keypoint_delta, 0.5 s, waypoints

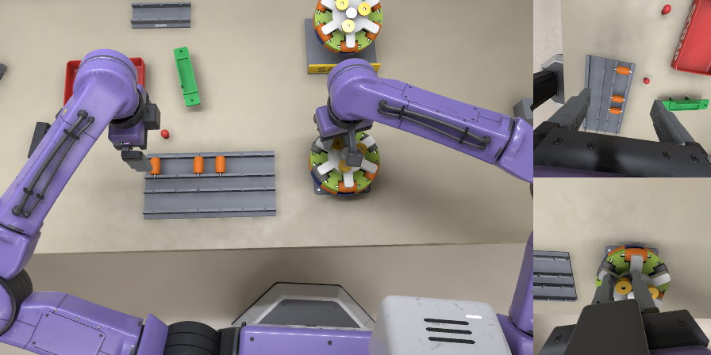R 138 866 338, 0 100 0, 96 0 27, 32. L -219 788 307, 0 100 0, -3 0 100, 94. Base. Camera 963, 0 96 29, 100 0 0

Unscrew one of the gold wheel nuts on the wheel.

R499500499514500496482501504 L501500500 B500500500
